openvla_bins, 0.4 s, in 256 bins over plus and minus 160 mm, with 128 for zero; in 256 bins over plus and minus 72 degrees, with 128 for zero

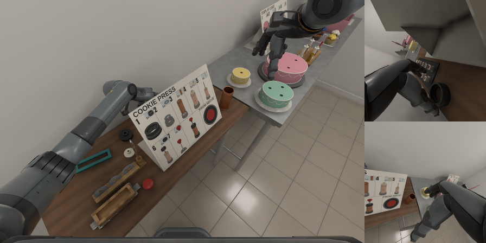R 242 -174 482, 0 61 79, 0 -79 61, 96, tips 17 -13 122, 29 106 123, 6 107 125, -13 40 67. L -169 -92 838, -6 26 96, -94 32 -14, 92, tips 17 8 124, 29 -101 125, 6 -101 125, -13 -40 67. Base. Head 0 53. Camera 698, 0 -61 -79

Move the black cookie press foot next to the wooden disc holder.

128 128 128 128 128 128 255 128 128 128 128 128 128 128 128 128 128 128 128 128 128 131 128 128 128 244 128 128 128 128 128 128 128 128 128 128 128 128 128 128 128 128 128
